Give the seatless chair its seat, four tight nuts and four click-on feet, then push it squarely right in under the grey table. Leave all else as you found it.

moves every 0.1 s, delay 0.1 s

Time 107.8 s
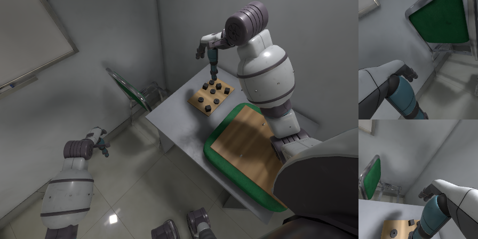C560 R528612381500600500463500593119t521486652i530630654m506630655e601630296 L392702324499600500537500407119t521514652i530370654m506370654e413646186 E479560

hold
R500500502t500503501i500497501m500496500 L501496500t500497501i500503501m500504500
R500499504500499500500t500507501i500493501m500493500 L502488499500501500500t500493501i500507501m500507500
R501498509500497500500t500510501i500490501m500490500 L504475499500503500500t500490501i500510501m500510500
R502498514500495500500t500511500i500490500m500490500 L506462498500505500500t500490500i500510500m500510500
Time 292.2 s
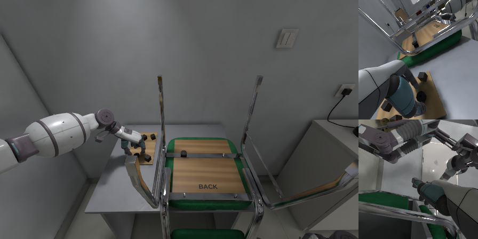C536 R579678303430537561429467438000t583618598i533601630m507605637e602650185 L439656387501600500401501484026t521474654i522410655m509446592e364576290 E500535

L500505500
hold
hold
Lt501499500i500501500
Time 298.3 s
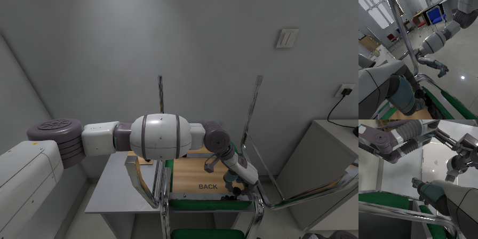C536 R579678303430537561429467438000t583618598i533601630m507605637e602650185 L553637326501600500404501528011t522464653i523420654m509445579e418574322 E500535

hold
L500502500
L500504500
L500506500e502498501
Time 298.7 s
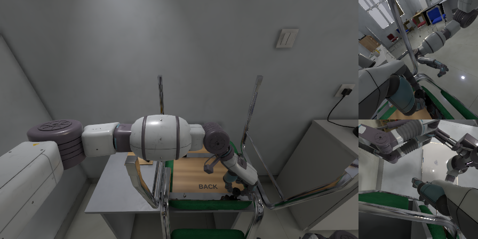C536 R579678303430537561429467438000t583618598i533601630m507605637e602650186 L553638326501600500404501528011t522464653i523420654m509445579e417574322 E500535

L501505500e501498501
L500505500e501501500
L500507499e500505499
L500500500e500499500
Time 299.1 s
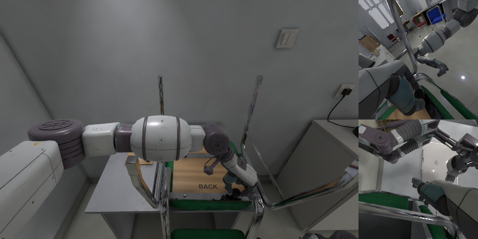C536 R579678303430537561429467438000t583618598i533601630m507605637e602650186 L553639326501600500404501528011t522464653i523420654m509445579e418574322 E500535

hold
hold
hold
hold
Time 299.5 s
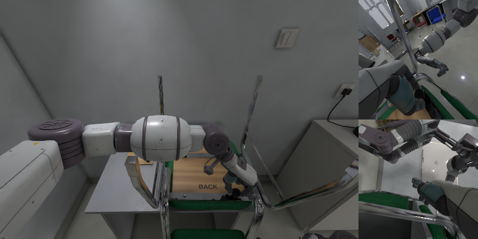C536 R579678303430537561429467438000t583618598i533601630m507605637e602650185 L553639326501600500404501528011t522464653i523420654m509445579e418574322 E500535

hold
L501492501500499501500
L502483501
L504476502500499501500
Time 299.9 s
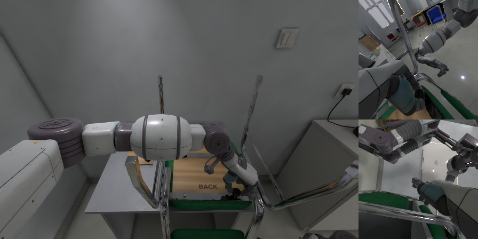C536 R579678303430537561429467438000t583618598i533601630m507605637e602650185 L553637326500600500404500528011t522464653i523420654m509445579e418573322 E500535

L504478502500498501500
L503486502
hold
hold
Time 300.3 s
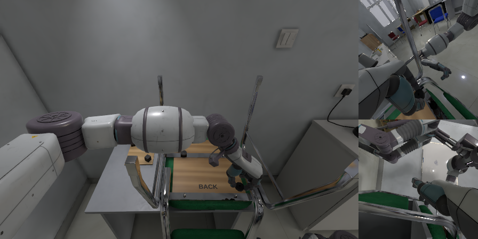C536 R579678303430537561429467438000t583618598i533601630m507605637e602650186 L555630327499600500403499526011t522464653i523420654m509445579e419568324 E500535

hold
L498507500
L497515499
L496519498e498508498
L497517498e498507498
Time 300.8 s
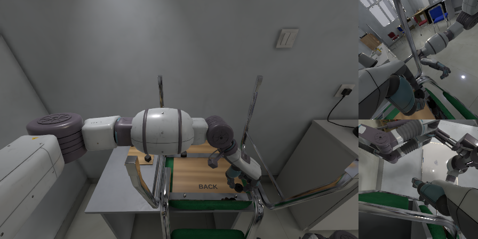C536 R579678303430537561429467438000t583618598i533601630m507605637e602650186 L554633327499600500403499526011t522464653i523420654m509445579e419570323 E500535

L499510499e499504499
hold
L500500500
hold
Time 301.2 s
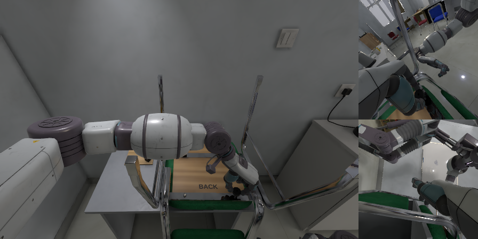C536 R579677303430537561429467438000t583618598i533601630m507605637e602650185 L553637326500600500403499526011t522464653i523420654m509445579e418572323 E500535

L500501500
L500503500
L500505500
L500505500
L500505500
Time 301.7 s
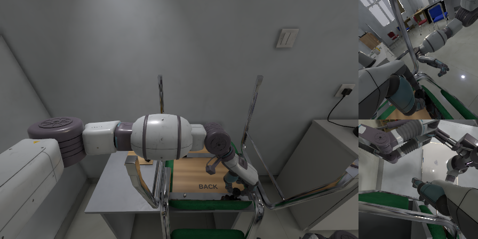C536 R579677303430537561429467438000t583618598i533601630m507605637e602650185 L553638326499600500403499526011t522464653i523420654m509445579e418572322 E500535

L500505500
L500507500
L500500500
hold
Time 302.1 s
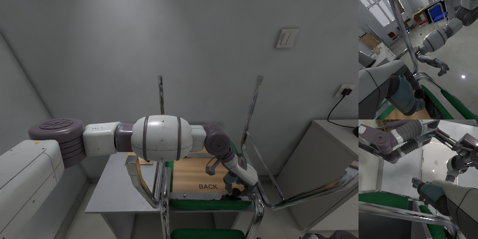C536 R579677303430537561429467438000t583618598i533601630m507605637e602650186 L553639326500600500403500526011t522464653i523420654m509445579e418573323 E500535

hold
hold
hold
hold
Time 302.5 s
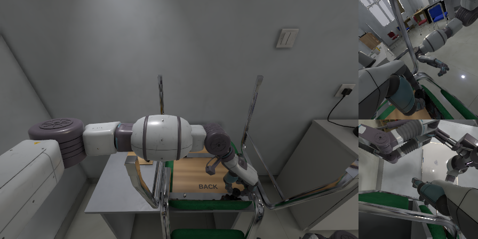C536 R579677303430537561429467438000t583618598i533601630m507605637e602650185 L553639326500600500403499526011t522464653i523420654m509445579e418573322 E500535

hold
L500502500
hold
hold
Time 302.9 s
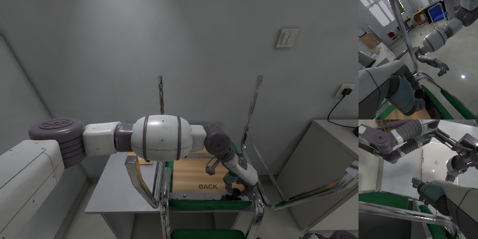C536 R579677303430537561429467438000t583618598i533601630m507605637e602650185 L553639326500600500403499526011t522464653i523420654m509445579e418573322 E500535

L500502500
hold
L500501500
hold
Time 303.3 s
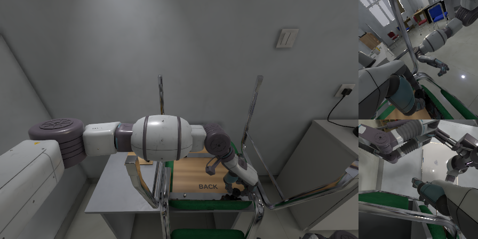C536 R579677303430537561429467438000t583618598i533601630m507605637e602650185 L553639326500600500403500526011t522464653i523420654m509445579e418573322 E500535

L501500501
L500499499
L500500499
L500501499
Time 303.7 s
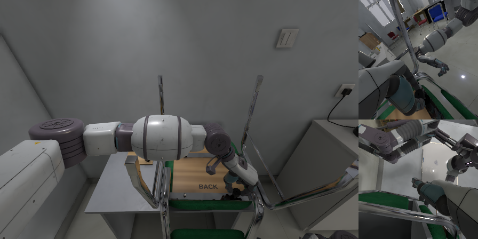C536 R579677303430537561429467438000t583618598i533601630m507605637e602650185 L553639326499600500403499526011t522464653i523420654m509445579e418573322 E500535

L500502500
L500503500
L500503500
hold
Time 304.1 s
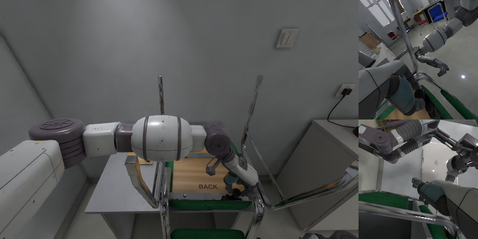C536 R579677303430537561429467438000t583618598i533601630m507605637e602650185 L553639326500600500403500526011t522464653i523420654m509445579e418573322 E500535

L499503500
hold
L500501501
L500502500
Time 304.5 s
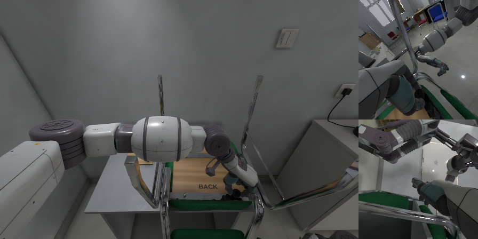C536 R579677303430537561429467438000t583618598i533601630m507605637e602650185 L553640326500600500403500526011t522464653i523420654m509445579e418574322 E500535

L500502500
L500502500
L500502500
L499503500
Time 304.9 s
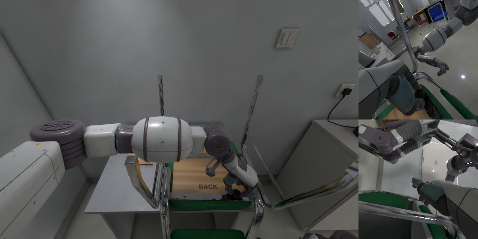C536 R579677303430537561429467438000t583618598i533601630m507605637e602650185 L553641326500600500403499526011t522464653i523420654m509445579e419574322 E500535

hold
L500502500
L500503500
hold
L500504500
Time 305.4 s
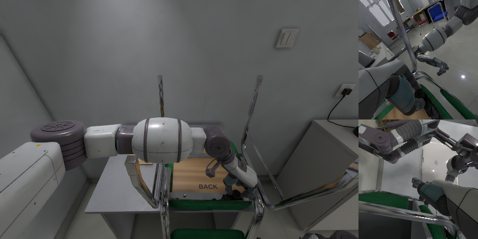C536 R579677303430537561429467438000t583618598i533601630m507605637e602650186 L554642326500600500403500526011t522464653i523419654m509445579e419575322 E500535

hold
hold
L499503500
hold
hold
L500500500
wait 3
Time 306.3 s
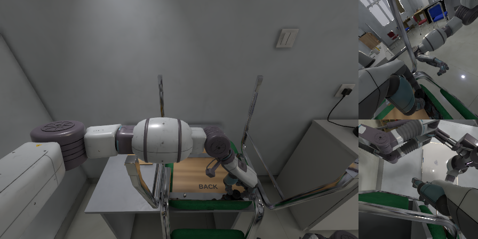C536 R579677303430537561429467438000t583618598i533601630m507605637e602650185 L553641326500600500403499526011t522464653i523419654m509445579e419575322 E500535

hold
Lt501488497i502512497m500500501
Lt500501500i500499500m500500502
Lt500505500i500495500m500500503
Lm500500503
Lm500500503
Lm500500503
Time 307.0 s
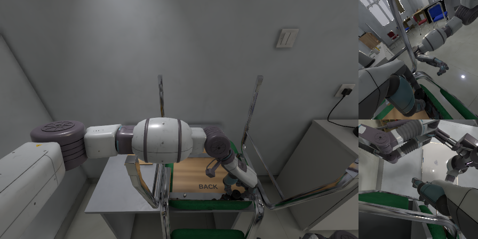C536 R579677303430537561429467438000t583618598i533601630m507605637e602650185 L553642326499600500403499526017t522467653i523415654m509445582e419575322 E500535

hold
Lt500496499i500504499m500500502
Lt501488498i501511498
Lt502482497i502517497
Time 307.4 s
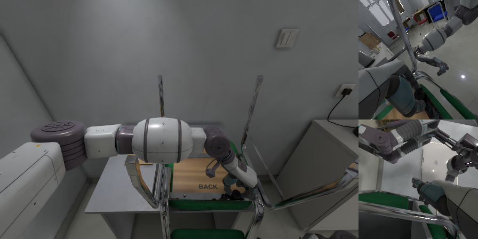C536 R579677303430537561429467438000t583618598i533601630m507605637e602650185 L553642326499600500403499526015t522466652i523417653m509445585e419575322 E500535

Lt498483496i503518496m500500501
hold
Lt497483496i504517495m500500501
Lt497482496i505517495
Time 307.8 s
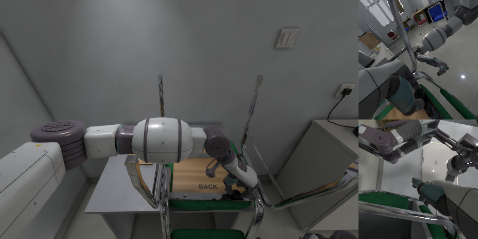C536 R579677303430537561429467438000t583618598i533601630m507605637e602650185 L553642326500600500403499526011t520464653i524420654m509445586e419575322 E500535

Lt497481496i505518495m500500501
Lt498480496i505519495
Lt499479497i504519495
Lt501479497i502519495
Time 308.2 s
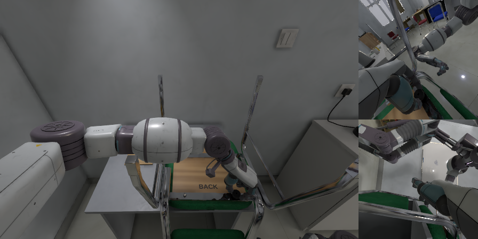C536 R579677303430537561429467438000t583618598i533601630m507605637e602650185 L553641326500600500403499526007t512461653i533422654m509445587e419575322 E500535

Lt503479497i499519495
Lt496496499i502504499
Lt496499499i503501499
Lt496501500i504499500
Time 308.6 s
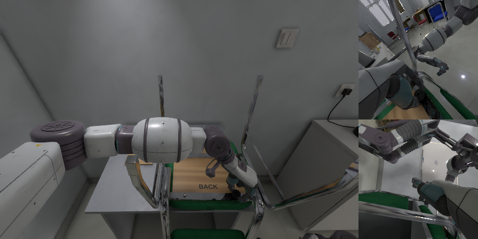C536 R579677303430537561429467438000t583618598i533601630m507605637e602650186 L553641326499600500403499526001t504457653i540426655m509445587e419575322 E500535

Lt499503500i501497500
Lt506507500i494493500
L500500500t514509500i487491500
Lt517508500i484492500
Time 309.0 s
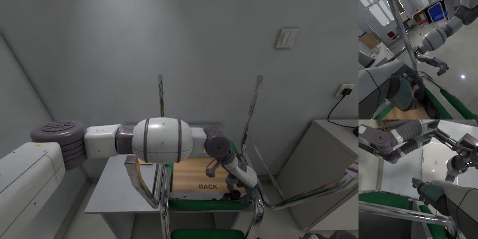C536 R579677303430537561429467438000t583618598i533601630m507605637e602650185 L553642326499600500403499526008t506461653i538420654m509445587e419575322 E500535

Lt513503500i488498500
Lt507494498i494507498
Lt503486497i499515497
Lt503482496i502518496
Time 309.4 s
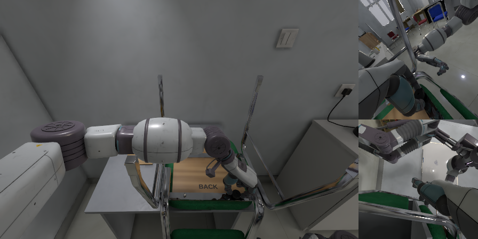C536 R579677303430537561429467438000t583618598i533601630m507605637e602650185 L553642326499600500403499526013t521465653i524418654m509445587e419575322 E500535

Lt498483496
Li504517495
Lt497482496i505518495
Lt497481496i505518495
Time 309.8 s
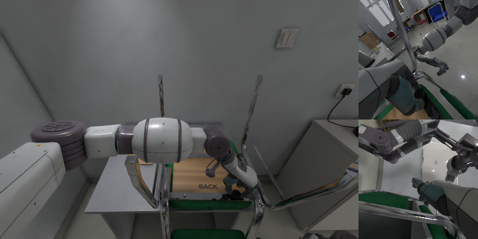C536 R579677303430537561429467438000t583618598i533601630m507605637e602650185 L553642326500600500403500526011t519464653i525419654m509445587e419575322 E500535

Lt497480496i505519494
Lt498479496i504520494
Lt500478496
Lt502479497i500520495
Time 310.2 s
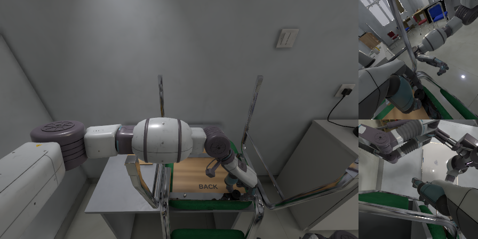C536 R579677303430537561429467438000t583618598i533601630m507605637e602650185 L553642326499600500403499526007t510461653i535421655m509445587e419575322 E500535

Lt504480497i498520495
Lt496497500i503504500
Lt496501500i504500499
Lt498503500i503497499
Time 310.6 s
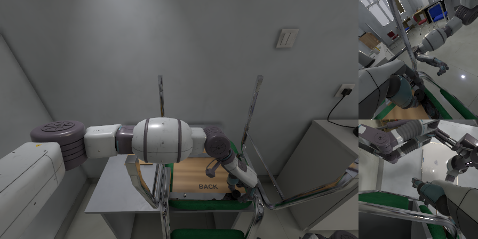C536 R579677303430537561429467438000t583618598i533601630m507605637e602650186 L553641326500600500403499526000t503456653i540426655m509445587e419575322 E500535

Lt503506500i497494499
Lt511509500i490491500
Lt517510500i484491500
Lt516506500i486496500
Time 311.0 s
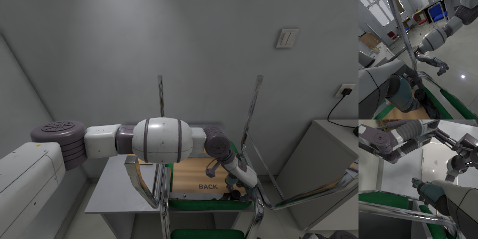C536 R579677303430537561429467438000t583618598i533601630m507605637e602650185 L553642326499600500403499526011t509463653i535418654m509445587e419575322 E500535

Lt509498499i491503499
Lt505488498i498512498
Lt502482496i501517496
Lt499483496i503517496
